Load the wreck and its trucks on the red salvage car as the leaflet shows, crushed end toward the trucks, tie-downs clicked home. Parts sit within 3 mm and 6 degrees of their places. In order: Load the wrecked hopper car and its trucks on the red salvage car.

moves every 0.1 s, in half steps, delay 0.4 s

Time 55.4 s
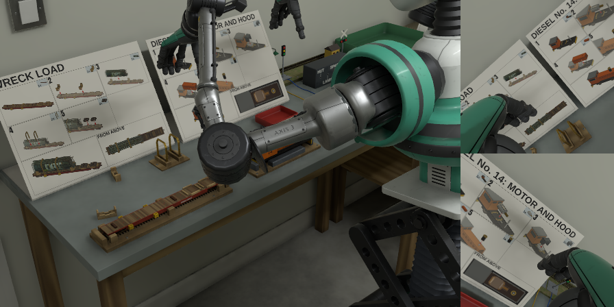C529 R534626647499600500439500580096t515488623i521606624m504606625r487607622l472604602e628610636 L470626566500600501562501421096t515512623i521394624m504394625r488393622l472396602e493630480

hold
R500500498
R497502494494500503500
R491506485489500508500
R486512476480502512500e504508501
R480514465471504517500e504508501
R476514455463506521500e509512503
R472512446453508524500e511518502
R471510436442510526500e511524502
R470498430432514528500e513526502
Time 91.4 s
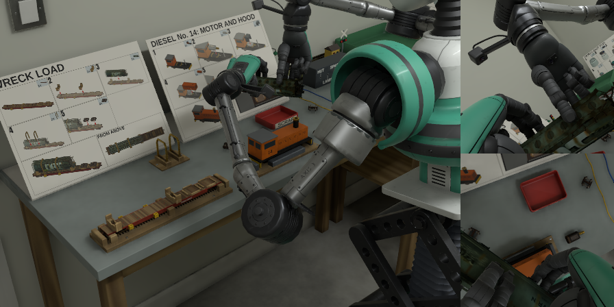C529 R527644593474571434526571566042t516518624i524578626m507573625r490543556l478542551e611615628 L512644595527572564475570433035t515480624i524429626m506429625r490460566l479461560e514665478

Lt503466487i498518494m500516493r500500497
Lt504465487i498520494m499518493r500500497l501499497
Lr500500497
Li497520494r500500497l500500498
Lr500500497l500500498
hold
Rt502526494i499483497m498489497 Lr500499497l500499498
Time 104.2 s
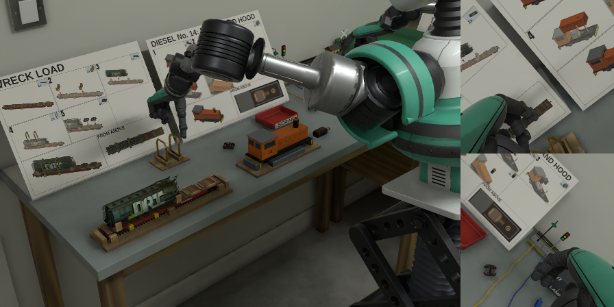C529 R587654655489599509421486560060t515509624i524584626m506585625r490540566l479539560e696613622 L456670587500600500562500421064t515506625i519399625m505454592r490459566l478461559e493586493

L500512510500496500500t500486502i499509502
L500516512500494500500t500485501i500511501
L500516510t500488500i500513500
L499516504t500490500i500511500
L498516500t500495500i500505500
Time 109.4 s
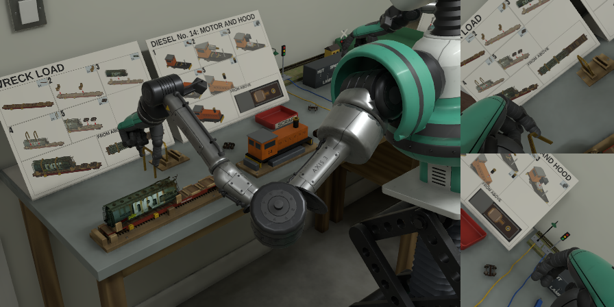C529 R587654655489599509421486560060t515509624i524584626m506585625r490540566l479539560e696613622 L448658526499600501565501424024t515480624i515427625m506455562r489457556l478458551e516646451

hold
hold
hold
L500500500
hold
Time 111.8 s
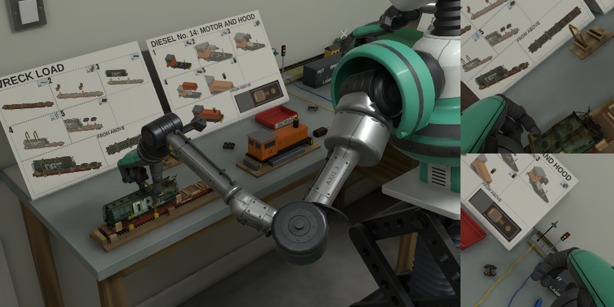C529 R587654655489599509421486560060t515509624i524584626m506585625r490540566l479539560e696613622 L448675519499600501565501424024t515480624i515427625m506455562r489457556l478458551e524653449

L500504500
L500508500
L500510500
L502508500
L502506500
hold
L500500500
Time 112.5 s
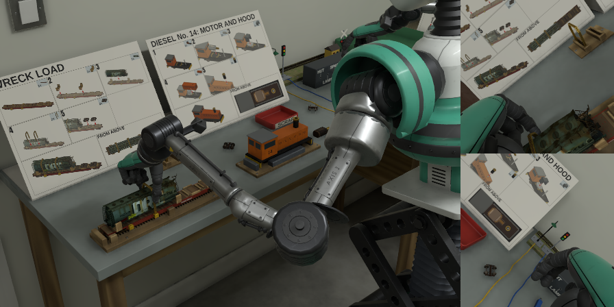C529 R587654655489599509421486560060t515509624i524584626m506585625r490540566l479539560e696613622 L448676519499600501565501424024t515480624i515427625m506455562r489457556l478458551e525653449

hold
Lt500485497i502516497
Lt500495499i501505499
Lt500501500i500499500
Lt500501500i500499500
Lt501502500i500499500
Lt500502500i500498500
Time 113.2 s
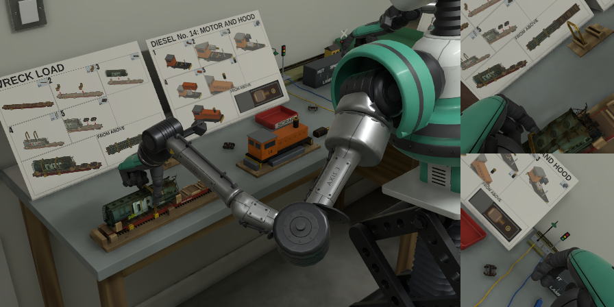C529 R587654655489599509421486560060t515509624i524584626m506585625r490540566l479539560e696613622 L448677519499600501565501424024t515480624i515427625m506455562r489457556l478458551e525653449

Lt500505500i500494500m500501502r500501501l500501501
Lt500506500i500493500m500501506r501503503l500500503
Lr500502506l500501504
Lt500502500i500498500m500500506r500501505
Lm500500506r500500503l501502504
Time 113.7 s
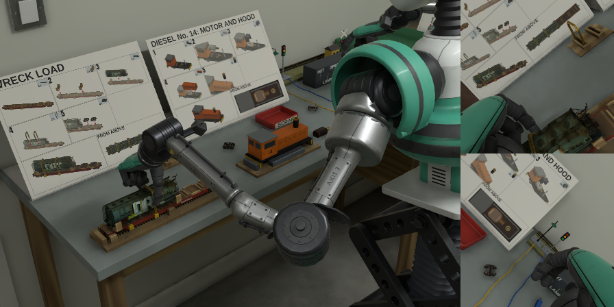C529 R587654655489599509421486560060t515509624i524584626m506585625r490540566l479539560e696613622 L448677519499600501565501424030t515484624i515423625m506455563r490458556l478459551e525653449

L500498500r500500502
Lm500500503r500500502l501501503
Lr500500502
Lr500500502l500500502
Lr500500502
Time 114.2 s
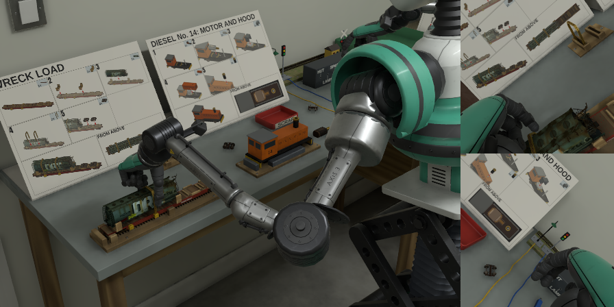C529 R587654655489599509421486560060t515509624i524584626m506585625r490540566l479539560e696613622 L448677519499600501565501424037t515489624i515418625m506456573r490460563l478461557e525653449

L500494500
L500476500
L500456502
L501446516
L500450536
L499472567
L500494591
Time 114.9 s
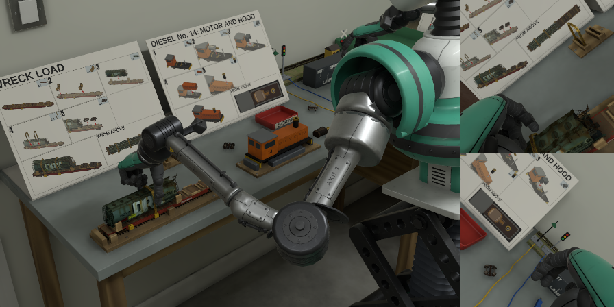C529 R587654655489599509421486560060t515509624i524584626m506585625r490540566l479539560e696613622 L448675519499600501565501424037t515489624i515418625m506456574r490460566l478461560e525653449

L502506603
L502506605500500500500
L502506593e442432528
L500506581e450434529
L498506571e462466539
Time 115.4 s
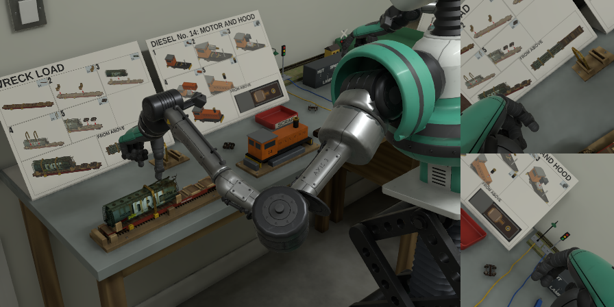C529 R588653655489599509421486560060t515509624i524584626m506585625r490540566l479539560e696613622 L448666532500600500565501424037t515489624i515418625m506456574r490460566l478461560e515646453

L499504573e474526563
L500506583e482562582
L502508593
L503506599
L503504589
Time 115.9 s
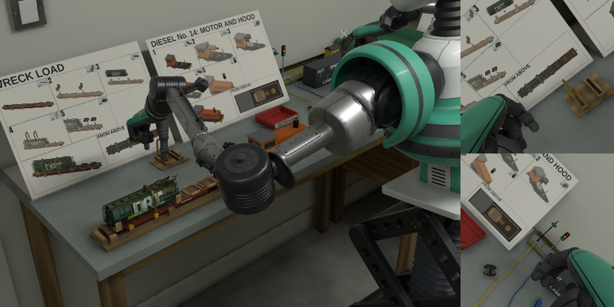C529 R587653655489599509421486560060t515509624i524584626m506585625r490540566l479539560e696613622 L448668555500600499565500424037t515489624i515418625m506456574r490460566l478461560e501631461

L502502571
L501502540
L501500516500500500500
hold
hold
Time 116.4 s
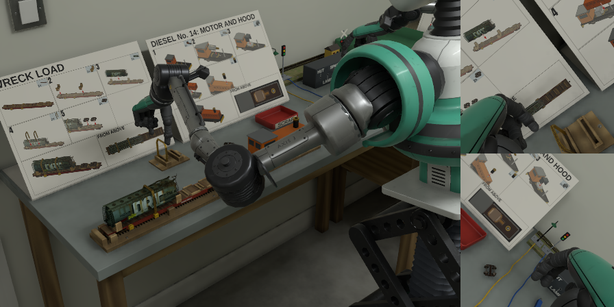C529 R587654655489599509421486560060t515509624i524584626m506585625r490540566l479539560e696613622 L448670578500600500565500424037t515489624i515418625m506456574r490460566l478461560e497644484

L500502500
L500516498
L497532494
L497538494
L498536498
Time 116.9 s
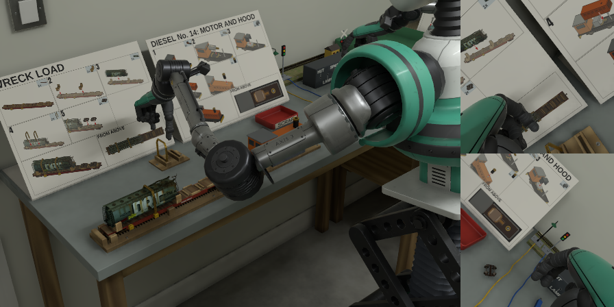C529 R587654655489599509421486560060t515509624i524584626m506585625r490540566l479539560e696613622 L448670583500600500565500424037t515489624i515418625m506456574r490460566l478461560e497645490

L502536500
L502534500
L500520500
hold
hold
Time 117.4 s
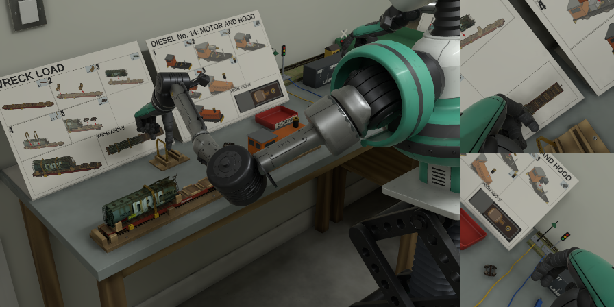C529 R587654655489599509421486560060t515509624i524584626m506585625r490540566l479539560e696613622 L448678583500600500565500424037t515489624i515418625m506456574r490460566l478461560e498647488

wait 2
Lt500497500i500503500
Lt500495500i500505500
Li500505500
Lt500496500i500505500
Lt500496500i500505500
Lt500496500i500506500
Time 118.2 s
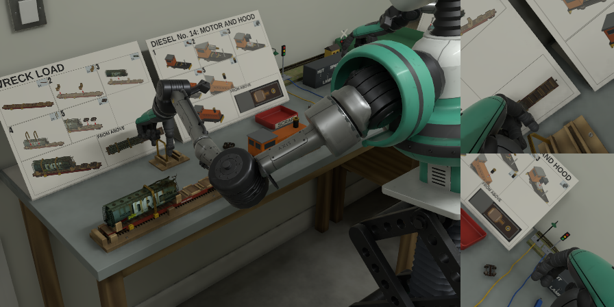C529 R587654655489599509421486560060t515509624i524584626m506585625r490540566l479539560e696613622 L448682583500600500565500424035t515487624i515419626m506456574r490460566l478461560e499649488

Lt500496500i500506500
Li500505499l501500499
Lt501488498i502512497m500500498r500499498l501500498
Lt501480496i502519495m500500497r500500497l501500497
Lt501479495m500500497r500500497
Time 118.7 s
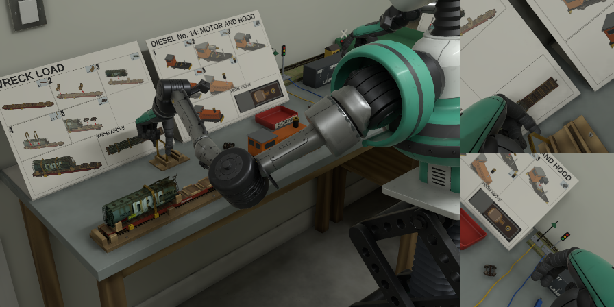C529 R587654655489599509421486560060t515509624i524584626m506585625r490540566l479539560e696613622 L448682582500600500565500424026t515482625i515426626m506456574r490460566l478461560e499649488

L500488500t501478495i502520495m500500497r500500497l501500497
L500474500t502479495m500500497r500500497
L500458498m500500497r500500497l500500498
L501450492m500500497r500500497l500500498
L496444466
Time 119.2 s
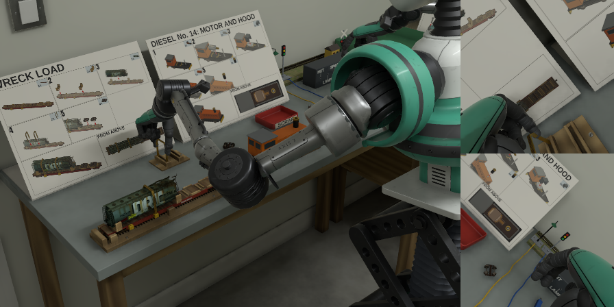C529 R587654655489599509421486560060t515509624i524584626m506585625r490540566l479539560e696613622 L448681582500600500565500424024t515481624i514428625m506456570r490460562l479461556e499649488

L490442441m500500497r500499498l500499498
L486442421
L485448413500500500500
L484456407t501479496m500499498r500499498l500499499
L484466405
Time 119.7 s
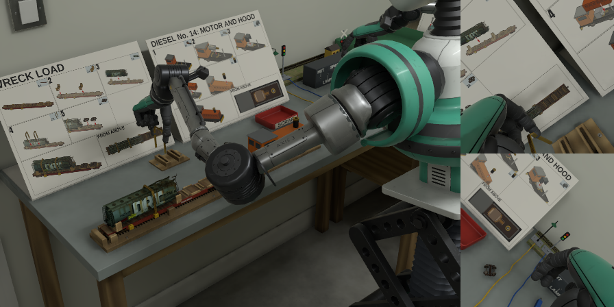C529 R587654655489599509421486560060t515509624i524584626m506585625r490540566l479539560e696613622 L447670578500600500565500424024t515481624i514428625m506456566r490460559l479461554e497645486

L484476405e524474431
L486486405500500500500t501479495r499498499l500499499e534518451
L483498401
L482502398
L482504396
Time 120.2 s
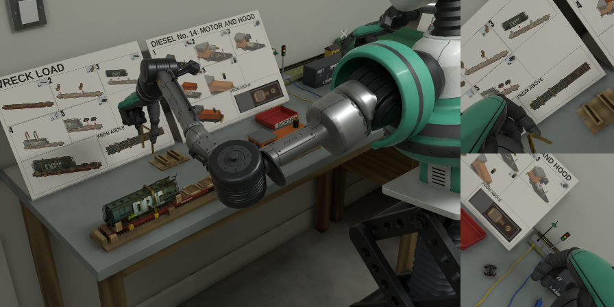C529 R587654655489599509421486560060t515509624i524584626m506585625r490540566l479539560e696613622 L443658555499600500565501424024t515481625i514428625m506455563r490459556l478459552e498633467

L482506398
L483508400498500500500
L484508405
L486508421
L490508441
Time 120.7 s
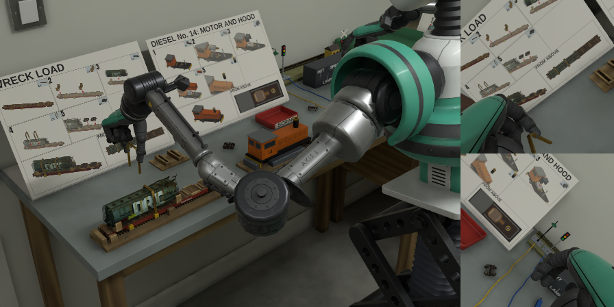C529 R587654655489599509421486560060t515509624i524584626m506585625r490540566l479539560e696613622 L439658530499600501565502424024t515481624i514428625m506455563r490457556l478458551e508642457

L495506468
L498502488
hold
hold
L500520500
